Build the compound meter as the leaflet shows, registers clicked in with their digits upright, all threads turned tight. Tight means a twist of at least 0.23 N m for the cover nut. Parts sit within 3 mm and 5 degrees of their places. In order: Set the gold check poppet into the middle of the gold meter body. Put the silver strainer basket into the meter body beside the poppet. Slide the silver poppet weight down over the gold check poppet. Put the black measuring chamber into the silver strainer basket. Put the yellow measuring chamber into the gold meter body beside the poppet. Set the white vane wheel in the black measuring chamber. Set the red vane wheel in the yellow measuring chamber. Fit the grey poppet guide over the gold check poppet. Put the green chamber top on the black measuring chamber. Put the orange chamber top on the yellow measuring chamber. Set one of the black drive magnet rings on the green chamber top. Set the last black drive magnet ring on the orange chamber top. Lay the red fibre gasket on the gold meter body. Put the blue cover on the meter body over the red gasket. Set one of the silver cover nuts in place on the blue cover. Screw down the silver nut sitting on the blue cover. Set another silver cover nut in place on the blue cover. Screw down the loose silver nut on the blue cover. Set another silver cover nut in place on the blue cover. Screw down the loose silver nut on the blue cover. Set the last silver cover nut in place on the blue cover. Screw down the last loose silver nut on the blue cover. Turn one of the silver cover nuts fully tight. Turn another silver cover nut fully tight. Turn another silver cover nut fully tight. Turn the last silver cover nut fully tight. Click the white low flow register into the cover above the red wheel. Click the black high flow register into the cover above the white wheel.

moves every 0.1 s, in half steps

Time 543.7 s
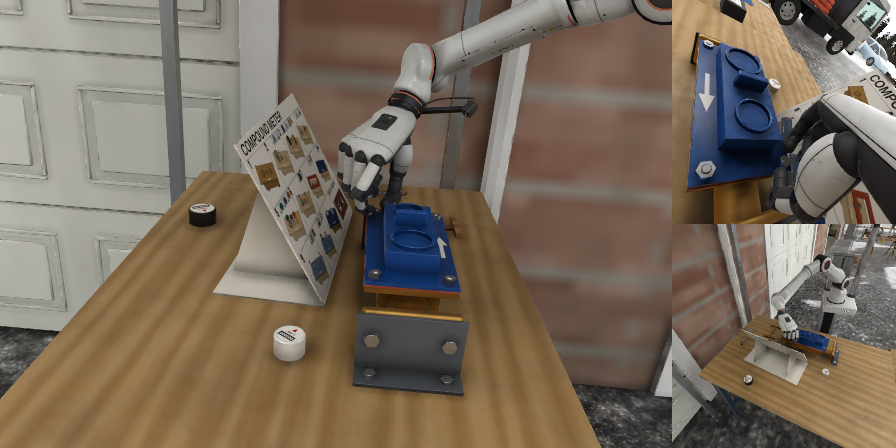C523 R523601500495600494437492423012t524543655i524591657m509561605r486557594l469556585e622498478

hold
Rt500504500i500495500
Ri500495500
Rt499502500i500495500
Rt500503500i501494500
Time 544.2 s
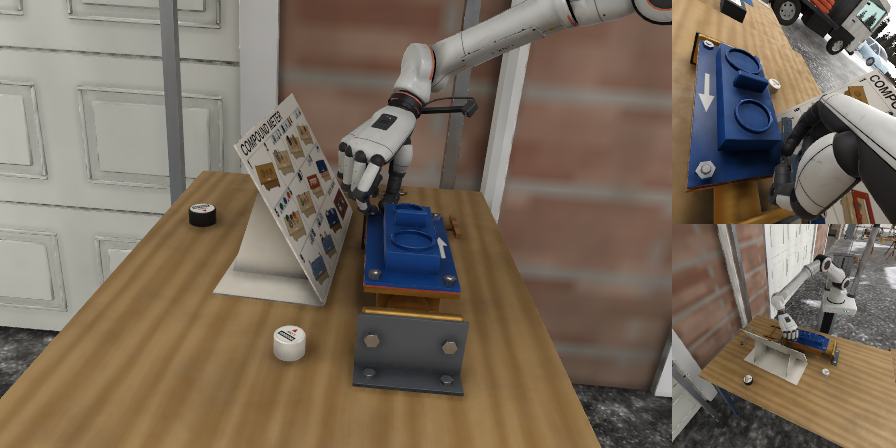C523 R523601499495600494437492423004t524548655i525585658m509561605r486557594l469556585e622498478

R502498500t500503500i500499499
Rt500504500i500500499
Rt500504500
Rt500504500
Rt501502498i501495498m500500499r500500499l501500499
Rm500500497r500501498l501500498
Rt501503498i501494498r500501497l501500497
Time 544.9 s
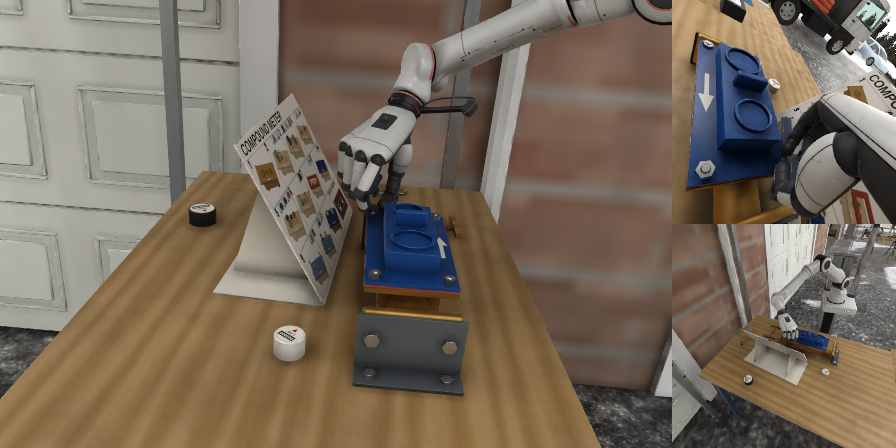C523 R523601500495600494437492423000t525551655i526584657m509562604r486557593l470556584e622498478

Rt500503498m500500497
Rr500500498
Rt500504498
Rt500505498m500500499l500501499
Ri501494498m500500499r500501499
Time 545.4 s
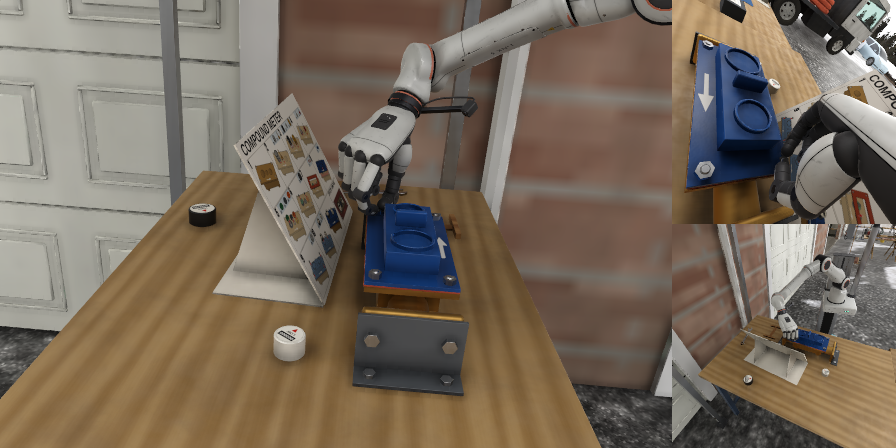C523 R523601500495600494437492423000t524551655i526583657m509562602r486557590l470556582e621498478

Rt501506497i501493497m500500498r500501498
R502500498500502500500
Rt501507497i501492497l501500499
hold
Rt501509496i501491496m500500499r500500499
R504500500500502500500
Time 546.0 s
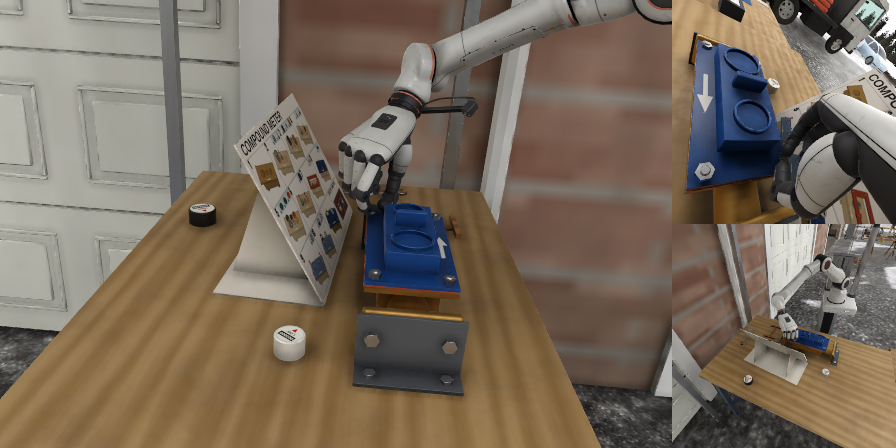C523 R523601499495600494436492423000t524551655i525583657m509562599r486558588l470557580e622498478

Rt502510495i502490495l500500499
hold
R502500500500502500500
Rt502512494i502488494m500500499r500500499
hold
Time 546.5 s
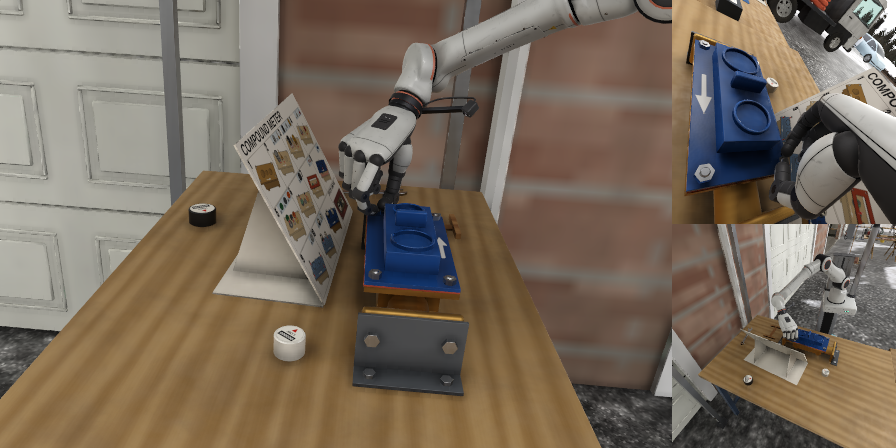C523 R523601500495600494435492424000t524551655i526583657m509562598r486558588l470557579e622498478

R504500500500502502500
Rt502513493i503487493m500500499r500501499l500500499
R502500500500502500500
Rt502514493i502486493
Rt502515493i502485493m500500499r499500499
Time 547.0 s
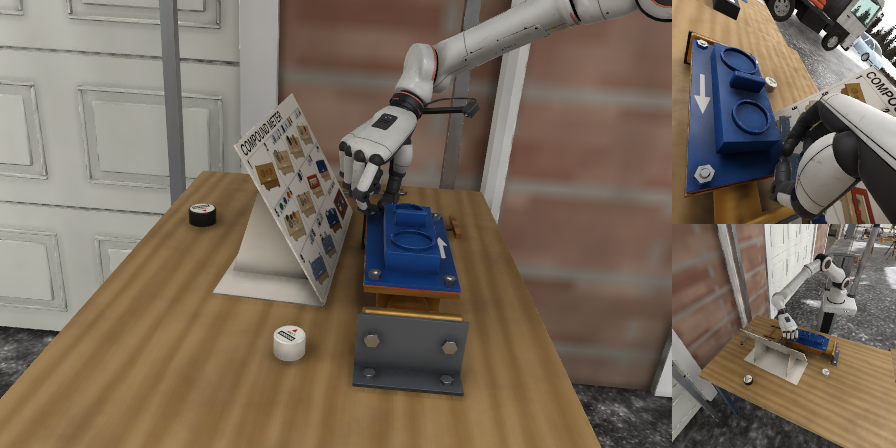C523 R523601500494600494434492425000t524551654i526583657m509562597r486559586l469557578e622497478

R504498500502502500500
Rt503516492i503484491l501501499
R504500500500502500500
Rt503517491i503483491m500501499r500501499
R502500500
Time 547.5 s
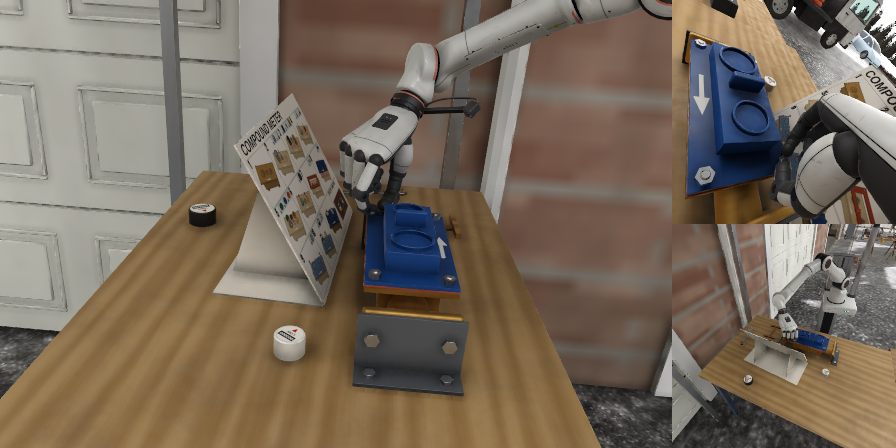C523 R523601500495600494433492426000t524551655i526584657m509562596r486559586l469557578e623496478

R502500500500502500500t503518491i503482490l501500499
R504500498
Rt503519490i502481489m500500499r500500499
hold
R502500500500502500500t503520489i504480488r500500499l500500499
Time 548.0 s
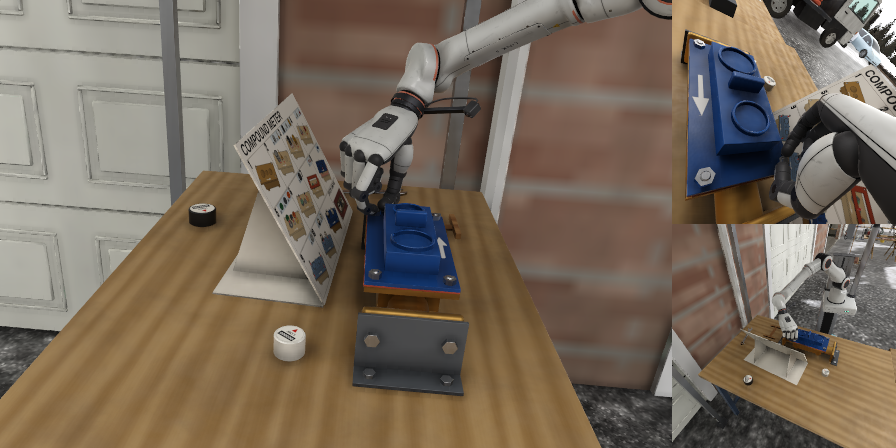C523 R523601500495600494432492427001t524551655i525583657m509563595r486559585l470557577e623496478

hold
R502500500500502502500t504522488i505479487m500500499
hold
R502500500500502500500
Rt504523487i505477486m500500499r500501499l501501499
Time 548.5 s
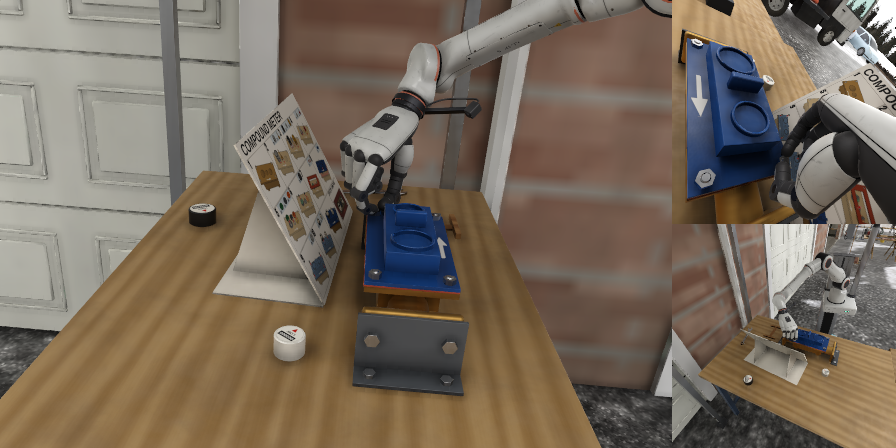C523 R523601500495600495431492428001t524551655i525583657m509563594r486559584l469557576e623496477

hold
R502500500500502502500t504524486i505476485
hold
R504500500500502500500t504525486i505475485m500500499r500500499
hold
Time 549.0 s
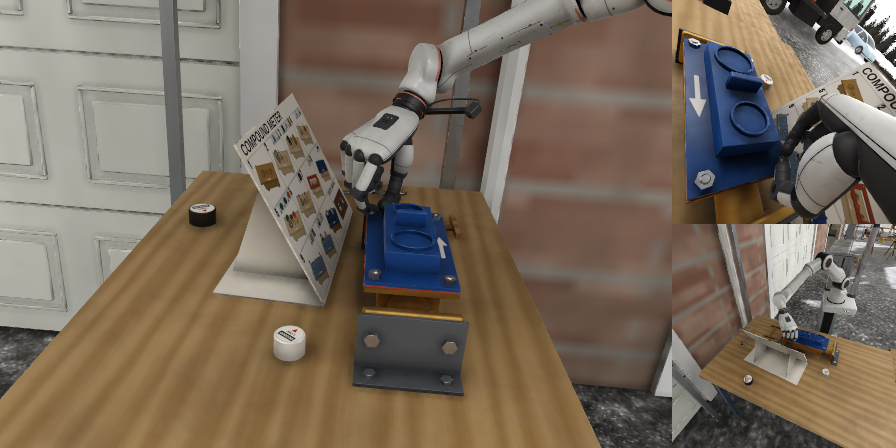C523 R523601500494600495430492429000t524551655i526583657m509563593r486560583l470558575e623495477

Rt504526485i504474484l500500499
R502500500500502500500
Rt505527484i505473483r499501499
hold
R504500498500502500500t505528483i504473482m500501499
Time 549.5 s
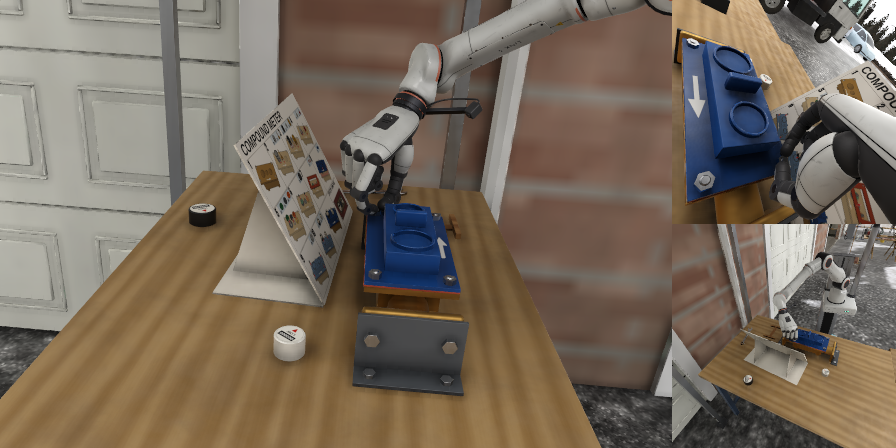C523 R523601500494600495430492430000t524551655i527583657m509563592r486560582l469558574e623495477

hold
R504500500500502500500t505529482i505472481r500500499l501500499
R504500500500508500500
R504500500500518502500t506530481i506471480m500500499
R504500500500524502500
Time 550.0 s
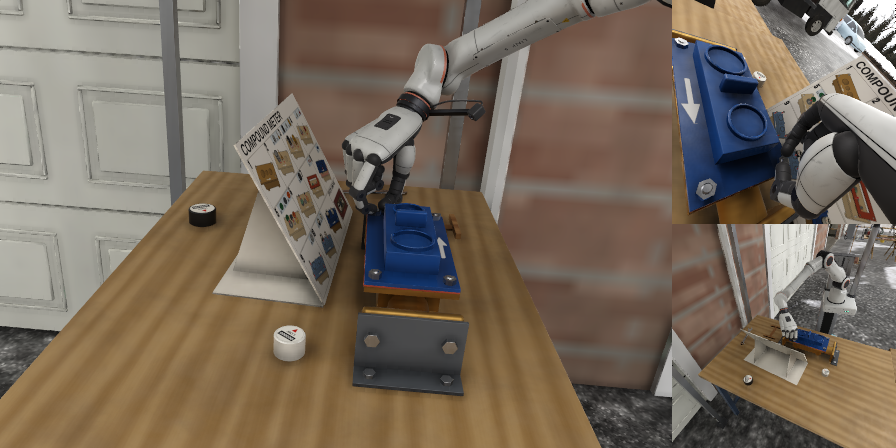C523 R523601500494600495425492435001t524551655i526583657m509564591r486560581l469558574e625493476

R504500500500524500500t506531480i506470479r500501499l500501499
R502500500500522500500
R504500502500524500500t507532480i507469479m500500499r500501499
R504500502502524500500
R504500502502522502500t508533479i507468478r500501499
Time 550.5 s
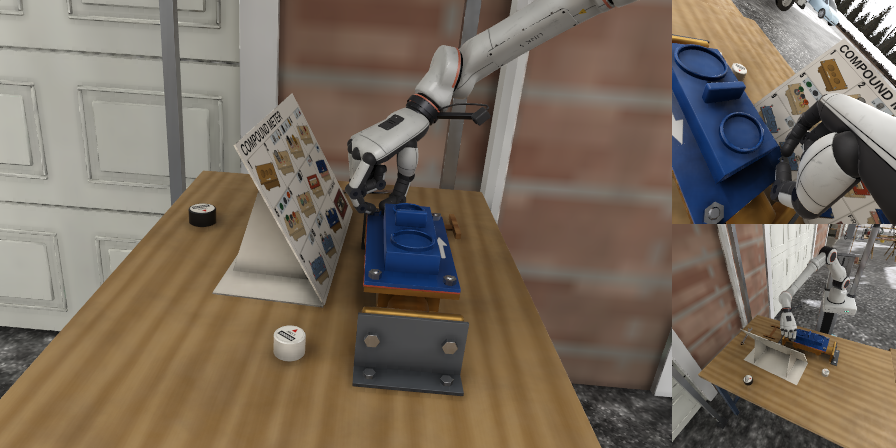C523 R523601499493600497411492455001t523552655i526583657m509564590r486561580l469559573e629487473

R504500502500516502500
hold
hold
R504500502502512500500
R504500502500520500500
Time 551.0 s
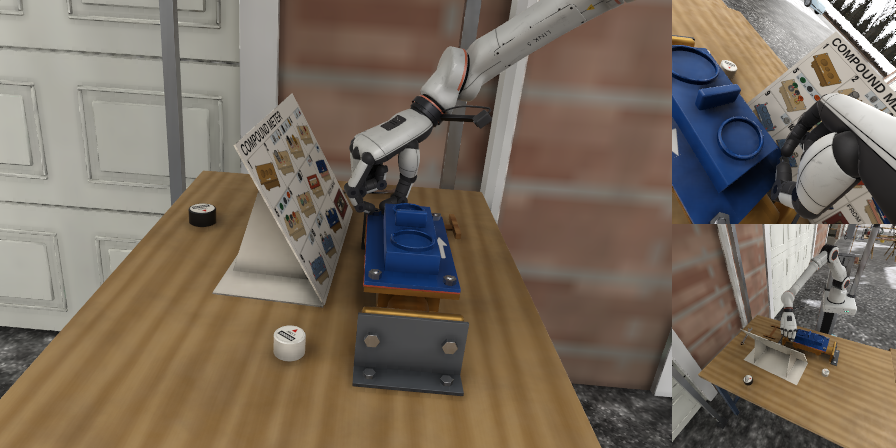C523 R523601499492600497407492464001t522552655i526583657m509564590r486561580l469559573e630484471

R504500504500524500500
R504500504500524500500
R504500504502524500500
R504500504502524502500
R504500504500524502500
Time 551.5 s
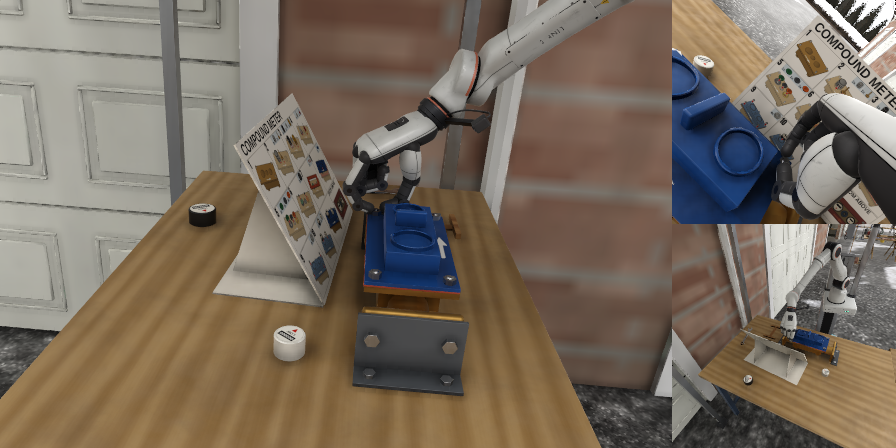C523 R523601499492600499402491484000t521552655i526584657m509564590r486561580l469559573e633481467

R504500504500524500500
R504500506502516500500
hold
hold
R504500506500512500500
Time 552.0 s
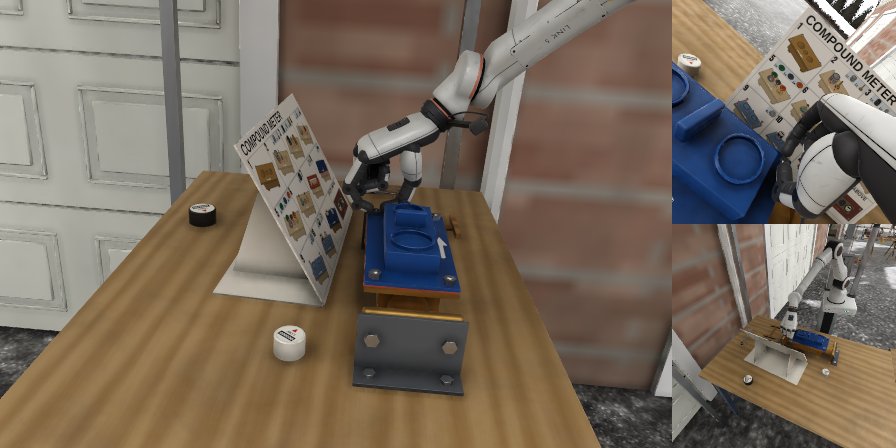C523 R523601499492600500401492493001t521552655i526584657m509564590r486561580l469559573e634479465

R504500506500520500500
R506500506500524500500
R506500506500526500500
R506500506502526500500
R506500506502524500500
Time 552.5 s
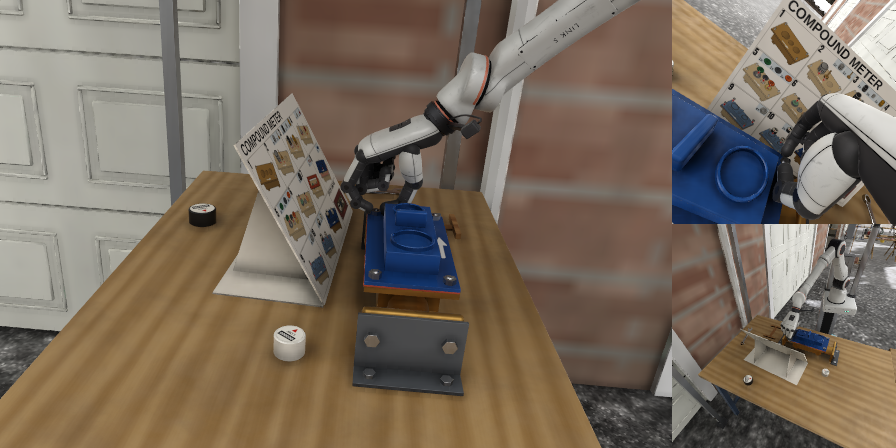C523 R523601499492600501401492513001t520552655i526584657m509564590r486561580l469559573e635477462

Rt512533478i507468478m500500499
hold
hold
R506498508t507518491i503482491
Rt499500500i500499500m500500501
Rt499499500i499501500
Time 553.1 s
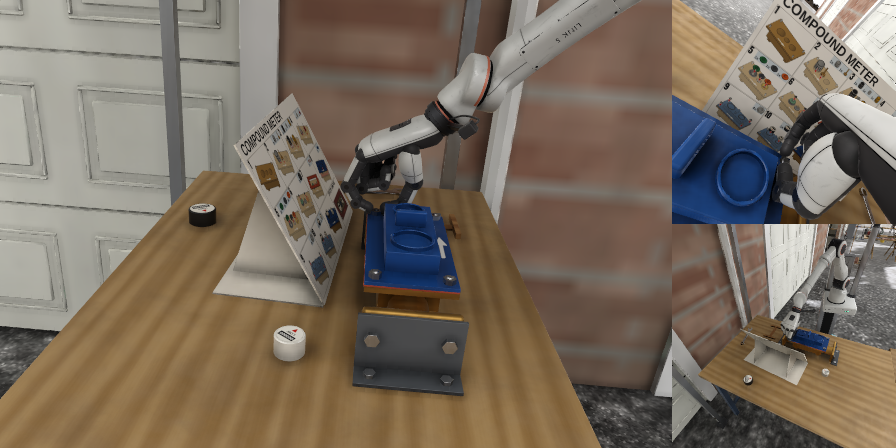C523 R524601499492600502402492516000t521552655i527584658m509564589r486561580l469559573e636476461

R504498506t499498500i499502500
R504496502498504500500t499496500i499502499
Rt500496500i500503500
R502492498t502491500i499508499m500499506r500497504l501498503
R502486500t504493500i499505499m500498510r500498504l500498504
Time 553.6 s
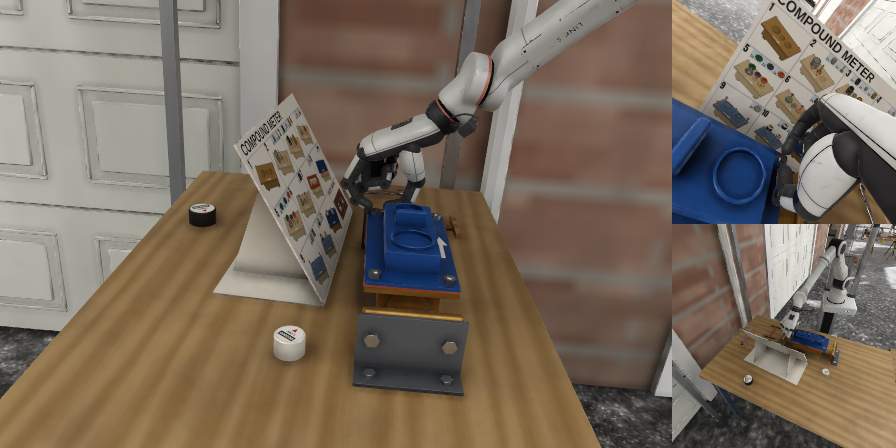C523 R524600500492600501402492518008t520547655i526589657m509563591r486561580l469559573e636476461

R508480516500500498500m500498511r500497510l501497508
R514480530500500494500m500500508l500499505
R512486524t502500500i500499500m500500506r500500505
Rt501500500r500500503l501500502
R504498498500500498500r500500503l501500502
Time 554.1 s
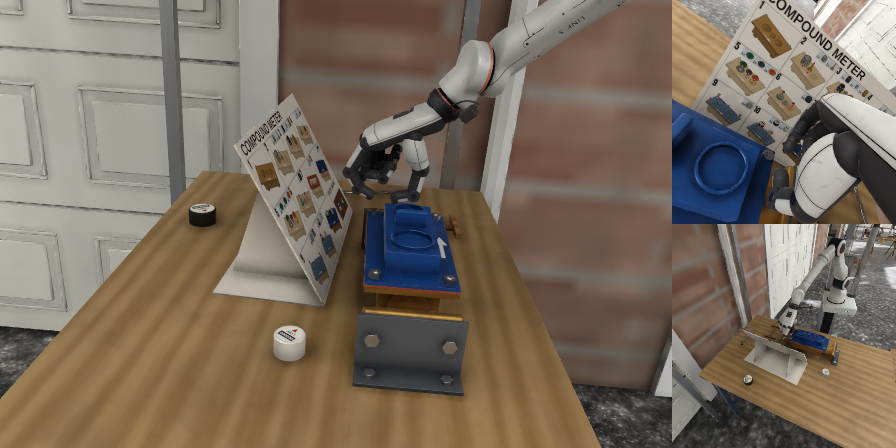C523 R526597505495600501402495518013t524542655i525591657m509561604r486558590l469556580e637476462

R502498498l501500502
Rr500499502l500500502
Rl500500502
R502494498l500499502
R502478498500500498500l501499501
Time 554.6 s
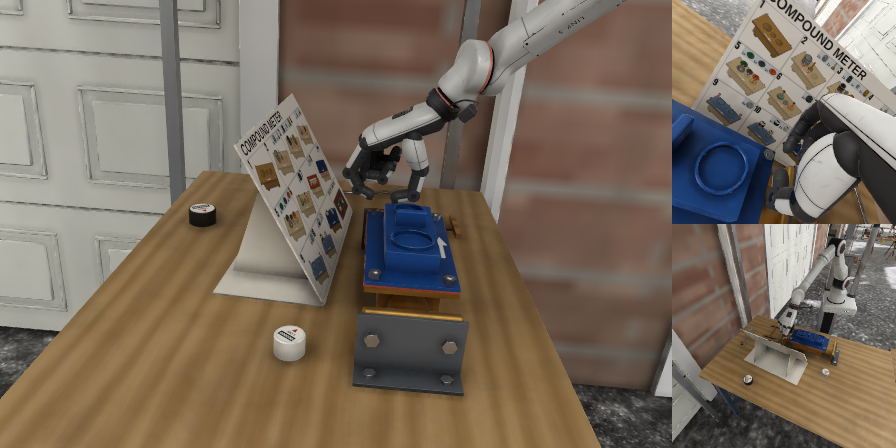C523 R526596505496600501402496518013t524542655i525591657m509561605r486557594l469556584e637476461

R502462498500500496500
R502450500500500496500
R502454500498500494500
R502480500
R502508500
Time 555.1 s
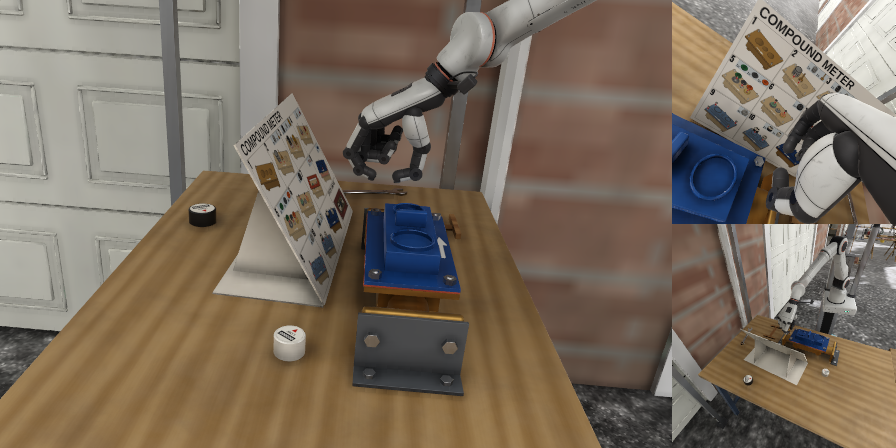C523 R526587505499600500402499518013t524542655i525591657m509561605r486557594l470555584e640474460

R502514500
R502504500
hold
hold
R502498498t500499502i499502503m499500502
Rt500490511i499514514m499501516
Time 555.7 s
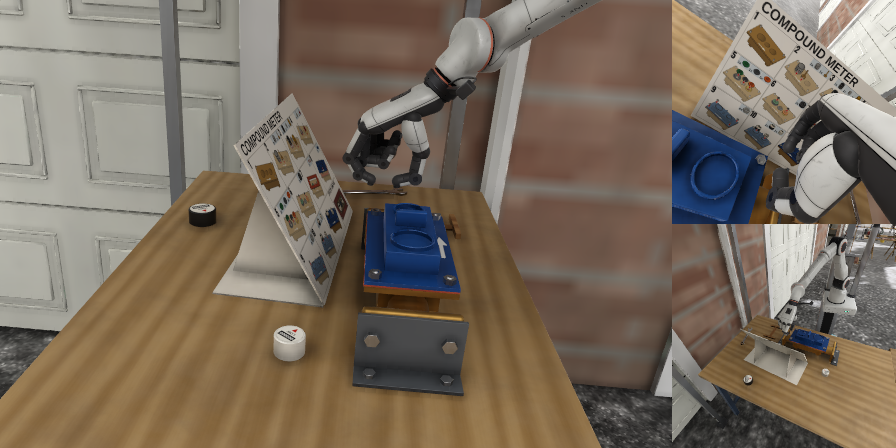C523 R526589504500600500402500518015t524541656i524593659m509561606r486557594l470555584e639474460

Rt499470521i500533521m497520549
Rt501452519i505547517m497552566
Rt500456509i507538506m501582553
Rt498473500i508519500m502561524
Rt497488498i506509498m503537503
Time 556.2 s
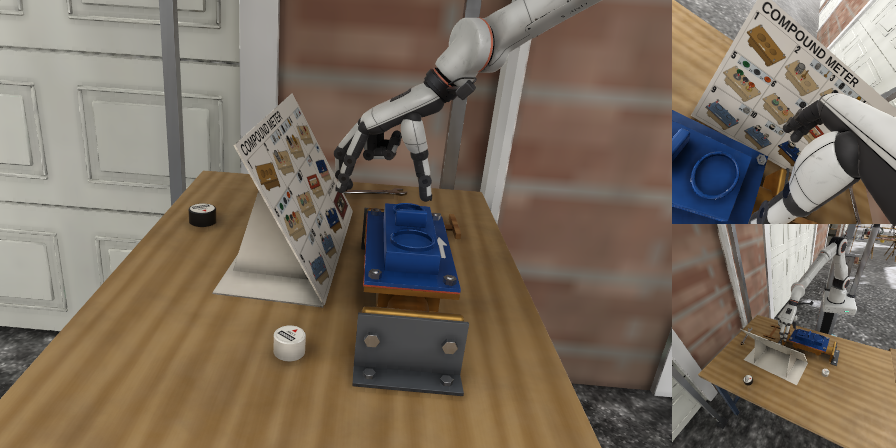C523 R526589504500600500402500518133t523487676i531645678m508638678r486557594l470555584e639474460

Rm501514499
hold
hold
R496476488500494500500t500506501i500495501m500491500
R488458472500488500500t500512501i500489501m500487500
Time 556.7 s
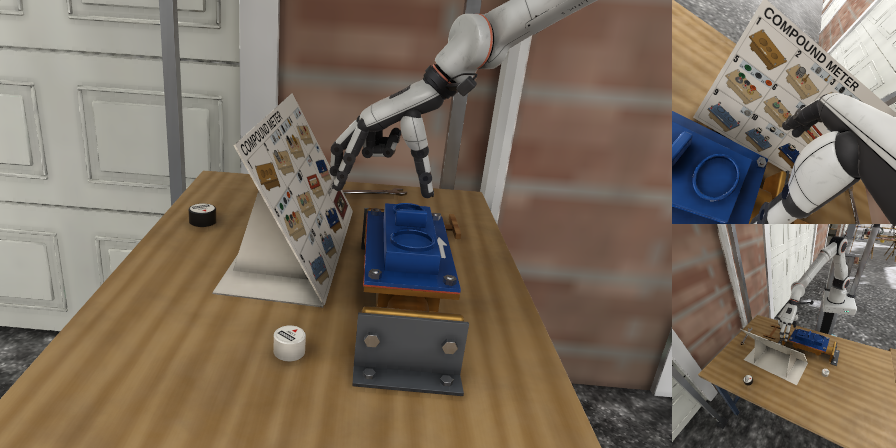C523 R526588504500600500401500516136t522486676i534647677m509647678r486557594l470555584e639474460

R473458442500480500500t500515501i500487500m500488500
R463476418500472500500t500513500i500489500m500488500
R457490407500466500500t500512500i500489500m500488500
R457496409500464500500t500513500i500487500m500488500
R459498415500462500500t500514500i500488500m500488500
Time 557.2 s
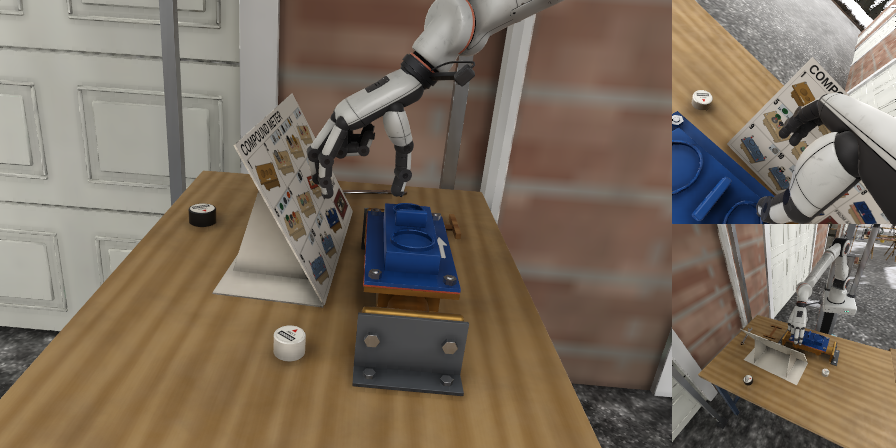C523 R514582480500600501401501485093t522509677i534624678m509624678r486557594l470555584e635475456

R463500418498462502500t500512500i500489500m500488500
R463500420496464502500t500510500i500488500m500488500
R463502422498464500500t500510500i500488500m500488500
R463506424498462500500t500508500i500495500m500495500
R465510424498462502500t500502500i500495500m500495500
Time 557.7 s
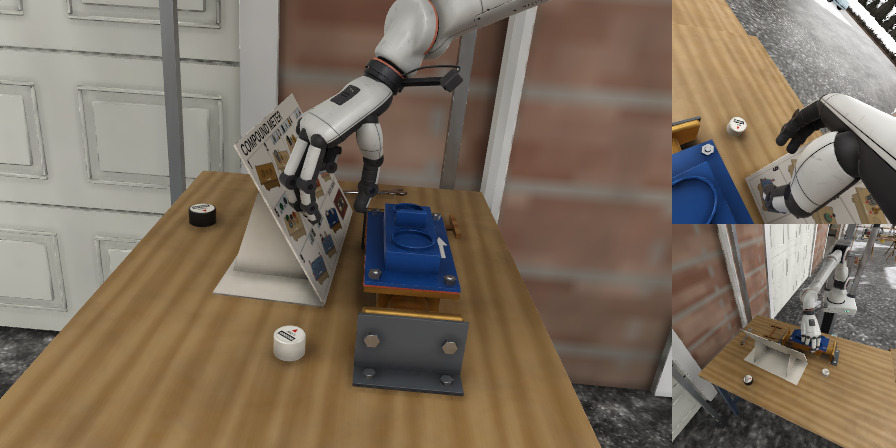C523 R503583459500600501413501451063t522525677i534610678m509608678r486557594l470555584e625482453

R465514426498464502500t500502500
R463518424498464500500t500503500
R463528422496464500500t501522496i499489498m500490497r500501497l500501497
R463536424498462502500t500503500i500498500m500499500r499500500l500500501
R465550428498464502500t500496501i500501501m500502501r500500501l500500501
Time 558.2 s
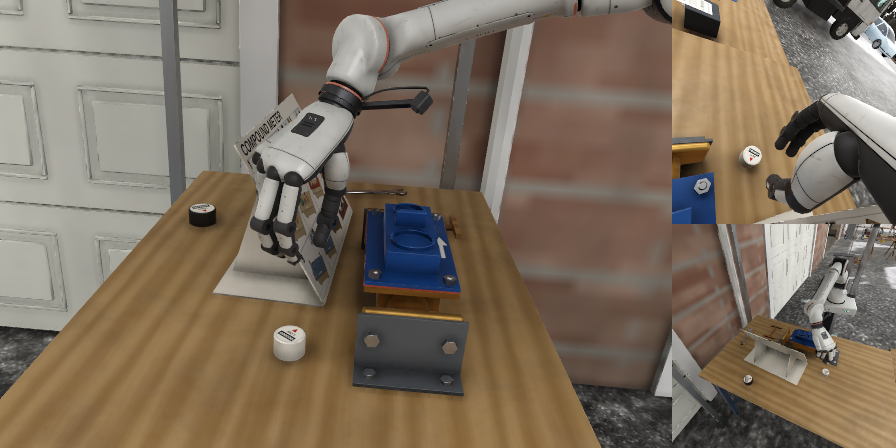C523 R493590438500600501435501424045t522536675i533602677m509602677r486557593l470556584e611497450

R469562434498466500500i501506501
R477572452498474500500
R486568470498480502500
R494554486498486502500
R498540494498492502500
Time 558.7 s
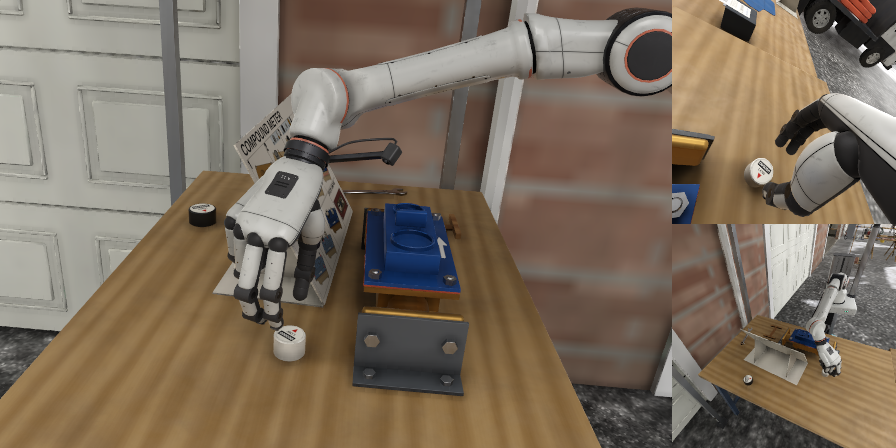C523 R488607428500600501452501412058t522527677i534606678m509606678r486557594l470555585e599518447

R500520500
hold
R502496502500500500500
hold
hold
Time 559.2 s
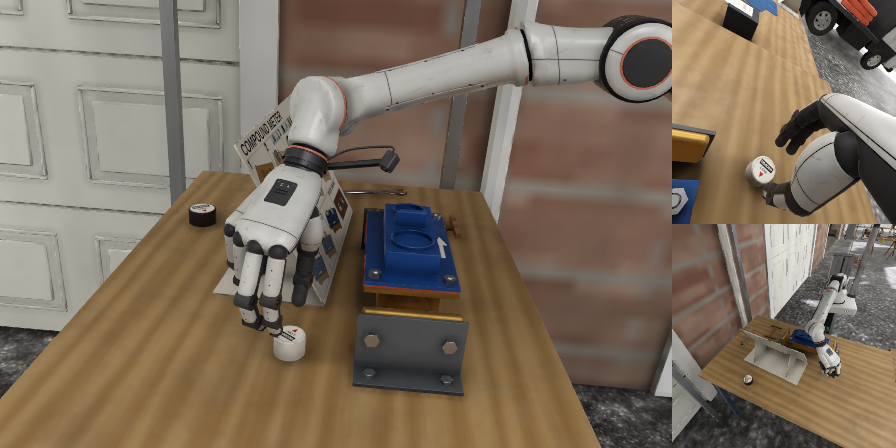C523 R488609428500600500453500411058t522527677i534606678m509606678r486557594l470555585e598520447

hold
hold
hold
R502498502
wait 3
R510504498
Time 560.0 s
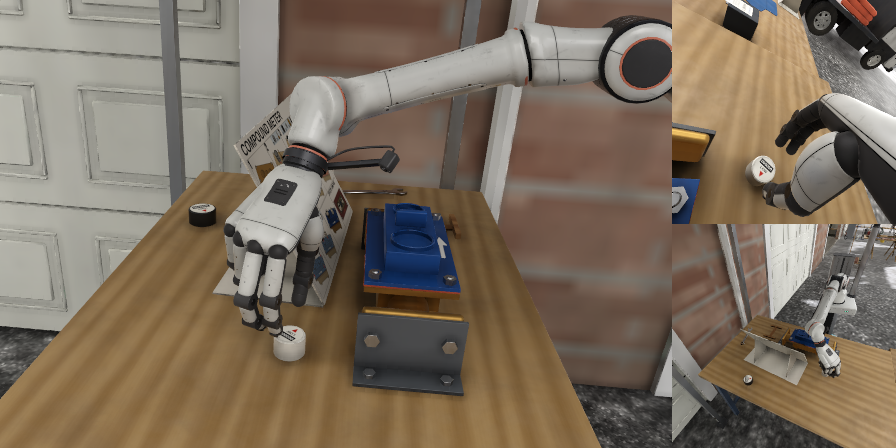C523 R488610429500600500453500412058t522527677i534606678m509606678r486557594l470555585e598520447

R516512498
R516512498
R512510498
R508516500
R504524500
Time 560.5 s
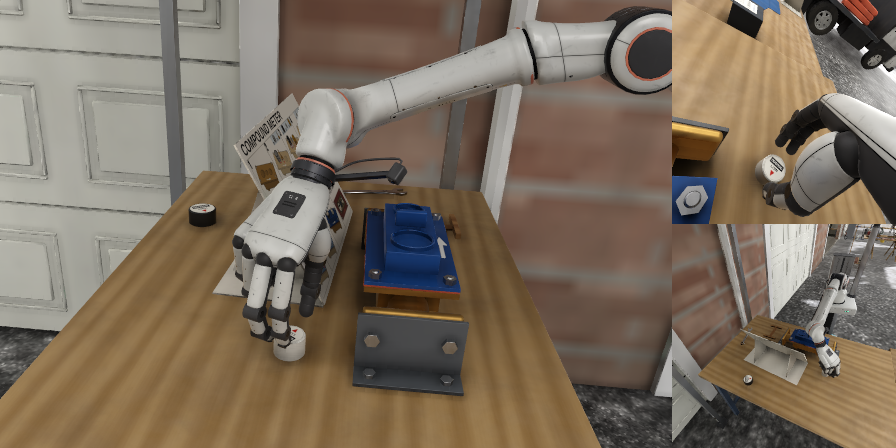C523 R490613428500600500453500412058t522527677i534606678m509606678r486557594l470555585e599518447

R502528500
R502526500
R502518500
R500510500
hold
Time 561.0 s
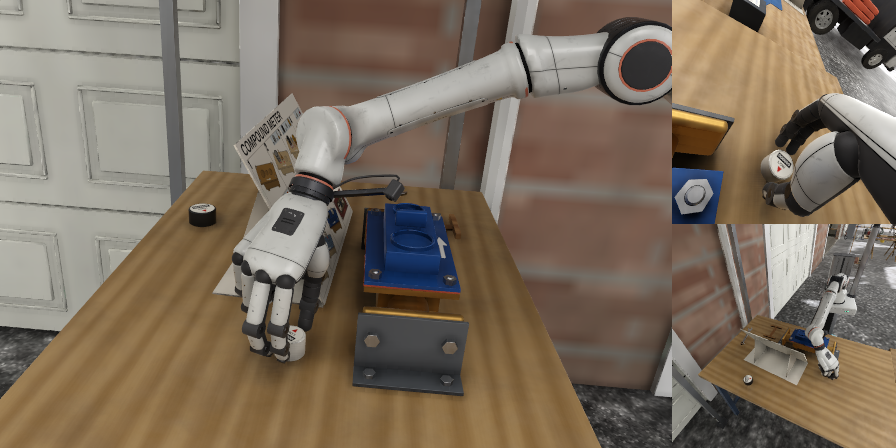C523 R490620428500600500453500412058t522527677i534606678m509606678r486557594l470555585e598521447

hold
hold
Rt500506500i500497500m500497500
Rt500512500i500491500m500491500
Rt500515500i500488500m500488500
Rt500512500i500488500m500488500
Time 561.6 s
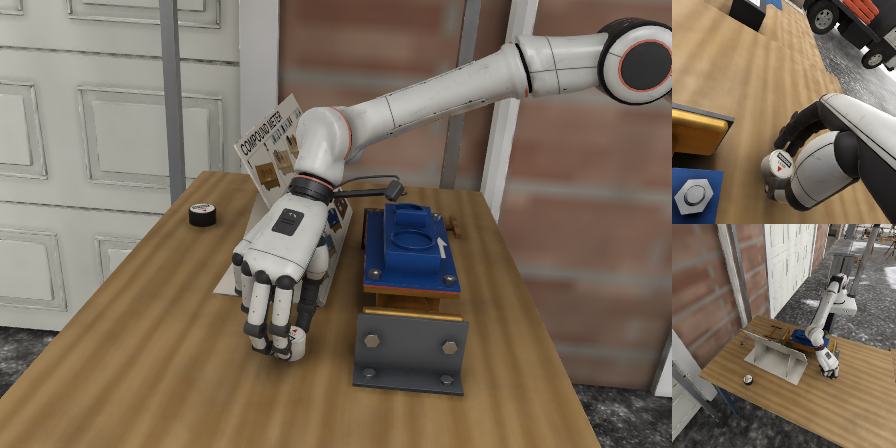C523 R490620428500600500453500412045t522534677i534601678m509600678r486557594l470555585e598521447

Rt500501499i500497500m500499499
Rt501514496i499495498m500494497r500500498l500500498
Rt502529490i498490496m500489494r500500496l501500496
Rt503538486i497484495m500483493r500500496l501501496
Rt503536487r500500496l501501496
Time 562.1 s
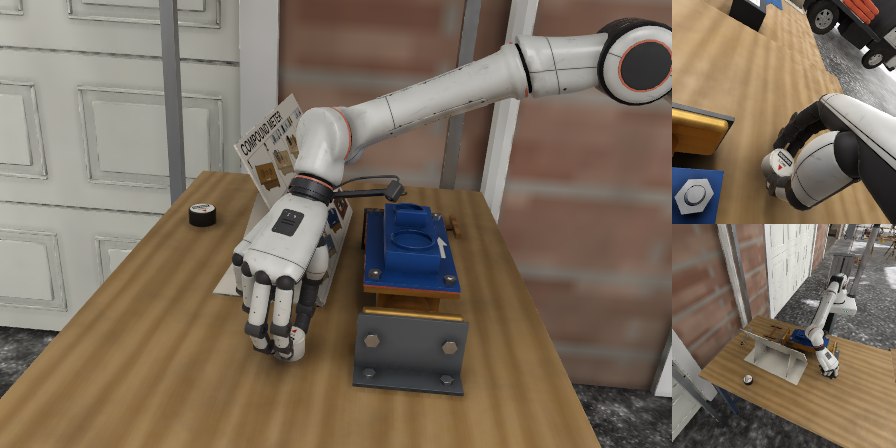C523 R490620428500600500453500412036t522540676i534597678m509597678r486557591l470556581e598521447

Rt503535488i497482495m499481493r500500496l501501496
Rr500500496
Rr499501496l500501497
R504492500r499501496l500501497
R504470500500502500500
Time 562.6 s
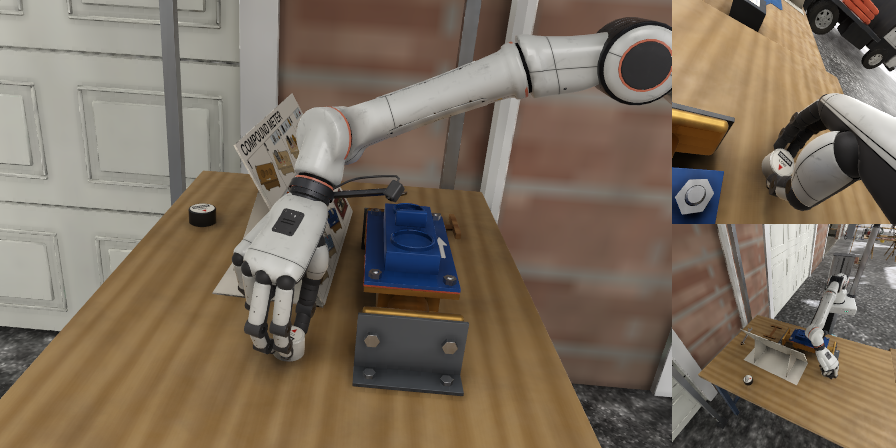C523 R490620428500600500453500412036t522540676i533597678m508597678r486557585l470558576e598521447

R504444502500506500500r500501496l500501497
R506414508500512502500
R514398514500518500500
R522392524500524500500r500502498l500501499
R530400534500528500500
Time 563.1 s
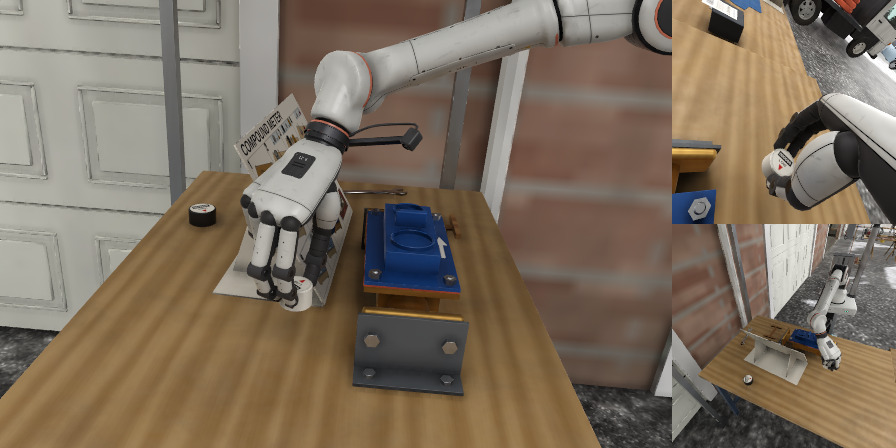C523 R493598431499600500442500419036t522540676i533597678m508597678r486559581l469559573e607502447

R541410547500532500500
R551420557500534498500r499502499
R559432567500534498500
R563446575500534498500
R567462579500536498500
